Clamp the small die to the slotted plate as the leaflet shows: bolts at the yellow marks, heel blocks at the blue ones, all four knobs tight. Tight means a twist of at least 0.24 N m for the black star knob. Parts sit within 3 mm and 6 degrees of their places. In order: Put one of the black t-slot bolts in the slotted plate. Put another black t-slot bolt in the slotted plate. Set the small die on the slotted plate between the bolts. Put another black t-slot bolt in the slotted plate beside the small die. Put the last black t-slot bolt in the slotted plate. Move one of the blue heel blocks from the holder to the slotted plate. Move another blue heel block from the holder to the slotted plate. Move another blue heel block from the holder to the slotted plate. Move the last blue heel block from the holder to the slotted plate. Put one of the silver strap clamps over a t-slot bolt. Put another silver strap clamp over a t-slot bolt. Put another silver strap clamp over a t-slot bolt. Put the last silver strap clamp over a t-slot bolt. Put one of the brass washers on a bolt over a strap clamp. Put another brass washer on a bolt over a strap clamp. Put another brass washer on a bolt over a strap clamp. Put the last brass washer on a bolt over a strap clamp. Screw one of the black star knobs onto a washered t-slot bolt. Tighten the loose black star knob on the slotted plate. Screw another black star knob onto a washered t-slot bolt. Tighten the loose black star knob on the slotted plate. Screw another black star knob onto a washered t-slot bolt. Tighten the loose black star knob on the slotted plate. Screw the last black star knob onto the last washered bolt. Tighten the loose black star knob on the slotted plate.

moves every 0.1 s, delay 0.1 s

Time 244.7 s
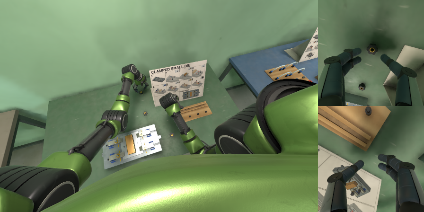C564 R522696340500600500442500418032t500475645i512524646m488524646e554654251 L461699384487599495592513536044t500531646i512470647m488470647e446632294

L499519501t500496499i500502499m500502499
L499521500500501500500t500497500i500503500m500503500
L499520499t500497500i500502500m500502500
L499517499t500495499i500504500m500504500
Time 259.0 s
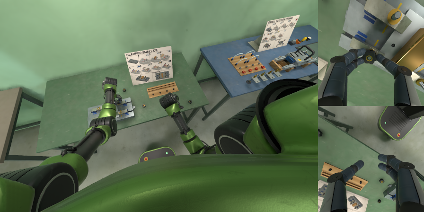C564 R522696340500600500442500418032t500475645i512524646m488524646e554654252 L410716363512599508418515444023t500520645i512480646m488480646e433637287

L499501501501569501500
L500501501501569501500
L500501501501570501500
L501501501501570500500t500493498i500507498m500506499
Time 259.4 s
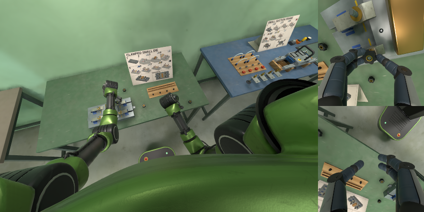C564 R522696340500600500442500418032t500475645i512524646m488524646e554654252 L410716364514599496404515523023t500520645i512480647m488480646e434642279

L501501501501568500500
L501500501502559500500
L501500501502547500500
L501500500502529500500
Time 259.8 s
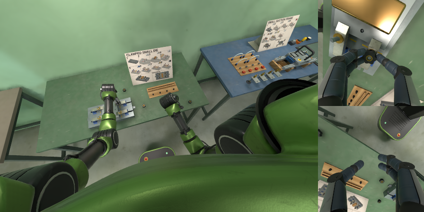C564 R522696340500600500442500418032t500475645i512524646m488524646e554654252 L411716364507599488448514584023t500520645i512480647m488480647e434645273

hold
hold
hold
hold
L499501498500499500500t500496499i500504499m500503499
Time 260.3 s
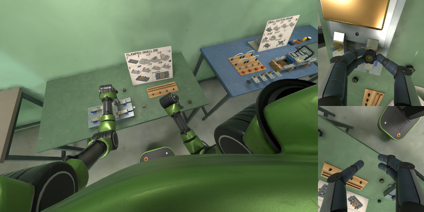C564 R522696340500600500442500418032t500475645i512524646m488524646e554654252 L411716364505599488464513592023t500520645i512480646m488480647e433646272

L499501497500498500500t500501500i500501500m500501500
L499501497500497500500t500502500i500498500m500498500
L500501498500495500500t500503500i500497500m500497500
L500500498500485500500t500503500i500495500m500496500
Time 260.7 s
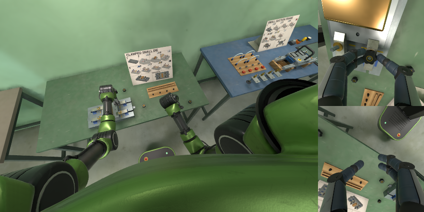C564 R522696340500600500442500418032t500475645i512524646m488524646e554654252 L410716364505599488462513592026t500522645i512480647m488479647e433646271

L499499498500472500500t500505500i500494500m500494500
L500499497500455500500m500496500
L500499497499442500500
L500499497499434501500
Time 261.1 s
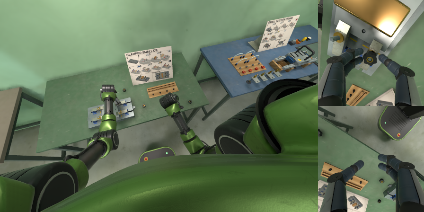C564 R522696340500600500442500418032t500475645i512524646m488524646e555654251 L410716363510599490431514571036t500527645i512474647m488473647e434646272

L500499497500432501500t500501500
L501499498500431501500
L501499497500431501500
L502498498499431501500
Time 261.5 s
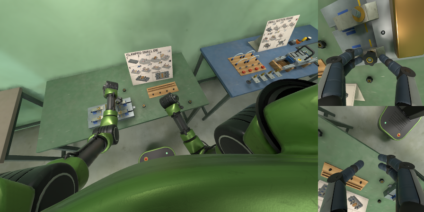C564 R522696340500600500442500418032t500475645i512524646m488524646e554654251 L411716363514599501401514497038t500528645i512473647m488473647e435643278

L502499498499431500500
L503499498499431500500
L503499498499432500500
L503499499499432500500
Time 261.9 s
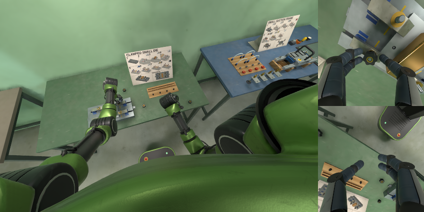C564 R522696340500600500442500418032t500475645i512524646m488524646e554654251 L411716362509599511437514424038t500528645i512473647m488473647e433637286

L502499499500432499500
L502499500500431499500
L502498500500431499500
L501498501499431499500
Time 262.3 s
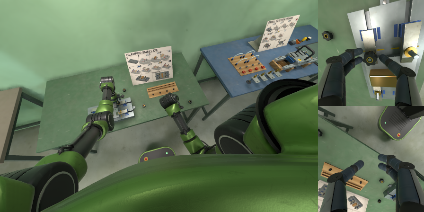C564 R522696340500600500442500418032t500475645i512524646m488524646e555654251 L412716363498599514515514402038t500528645i512473647m488473647e430633291

L501499500499431499500
L501499501500431500500
L501500501500431500500
L500499501501432500500
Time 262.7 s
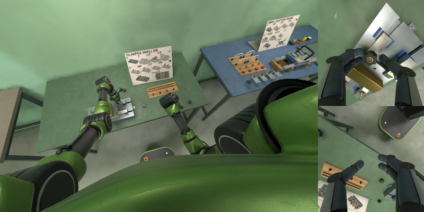C564 R522696340500600500442500418032t500475645i512524646m488524646e555654251 L412716364488599507583514446038t500528645i512473647m488473647e427633290

L499499501501432499500
L498499500501431500500
L498499500501431500500
L498499500501431500500
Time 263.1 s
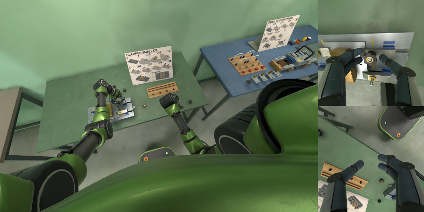C564 R522696340500600500442500418032t500475645i512524646m488524646e555654251 L412716364487599496596514526038t500528645i512473647m488473647e427639282

L498499500501433500500
L499499500501442500500
L500500499501455500500t500496500i500504500m500505500
L500499499501473500500t500495500i500505500
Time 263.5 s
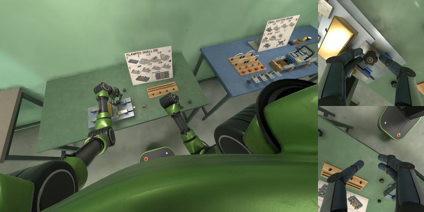C564 R522696340500600500442500418032t500475645i512524646m488524646e555654251 L411716364494599488550514585038t500528645i512473647m488473647e430644275

Li500505500m500505500
L500499499500498501500t500495500i500505500m500505500
Lt500495500i500505500m500505500
L500500499500502500500i500505500m500505500
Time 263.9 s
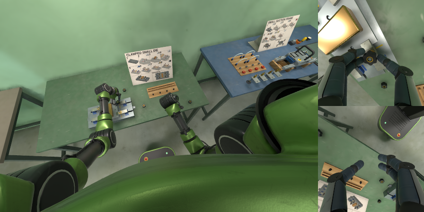C564 R522696340500600500442500418032t500475645i512524646m488524646e555654251 L411716364495599487536514592026t500522645i512479647m488479647e431645273

L500499499500502500500t500501500i500505500m500501500
L500499499500502500500t500501500i500505500
L501499499500504500500i500505500m500500499
L501500499500514500500t500495499i500501499m500504499
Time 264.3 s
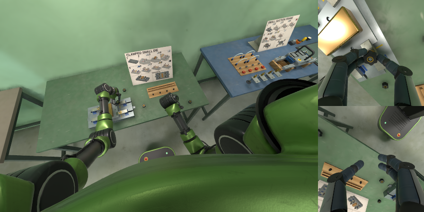C564 R522696340500600500442500418032t500475645i512524646m488524646e554654251 L411716364495599487538514592024t500522646i512483647m488480647e431645273

L502500499500527500500t500492497i500503498m500506498
L502500499500544500500
L503499498500558500500t500493498
L503499498500566499500m500506499
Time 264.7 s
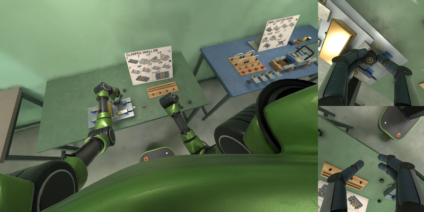C564 R522696340500600500442500418032t500475645i512524646m488524646e554654251 L411716364490599490568514572021t500520645i512484646m488480647e430644275

L503499498500568499500i500504499m500507498
L502499498500569499500t500493498i500505498m500508498
L502499497500569499500m500509497
L501499497500569499500t500492497
